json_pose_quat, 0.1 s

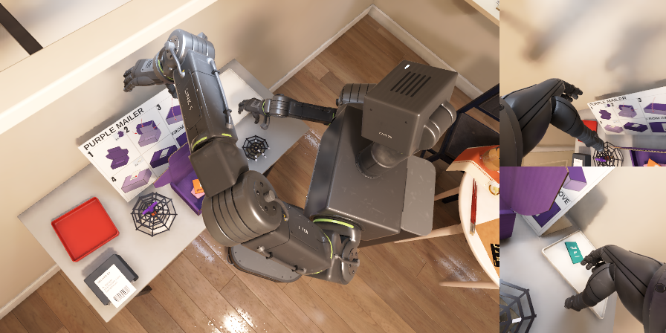R 352 -311 107, 2 -3 -100, 96 -29 3, 65, tips 12 1 104, 18 78 105, 3 78 105, -11 78 102, -23 79 90. L 568 -31 567, 0 0 -100, -100 0 0, 81, tips 13 10 103, 18 -89 104, 3 -90 105, -11 -90 102, -24 -88 86. Base. Camera 326 328 1194, -4 -37 -93, -95 -28 15
{"right": {"position": [0.352, -0.311, 0.107], "rotation": [0.019, 0.804, 0.594, -0.004], "gripper": 0.065, "thumb": [0.012, 0.001, 0.104], "index": [0.018, 0.078, 0.105], "middle": [0.003, 0.078, 0.105], "ring": [-0.011, 0.078, 0.102], "little": [-0.023, 0.079, 0.090]}, "left": {"position": [0.568, -0.031, 0.567], "rotation": [0.000, 0.707, -0.707, -0.001], "gripper": 0.081, "thumb": [0.013, 0.010, 0.103], "index": [0.018, -0.089, 0.104], "middle": [0.003, -0.090, 0.105], "ring": [-0.011, -0.090, 0.102], "little": [-0.024, -0.088, 0.086]}, "base": [0.000, 0.000, 0.000]}

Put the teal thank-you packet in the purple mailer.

{"right": {"position": [0.378, -0.351, 0.093], "rotation": [-0.003, 0.858, 0.514, 0.004], "thumb": [0.012, 0.000, 0.104], "index": [0.018, 0.078, 0.106], "middle": [0.003, 0.077, 0.105]}}
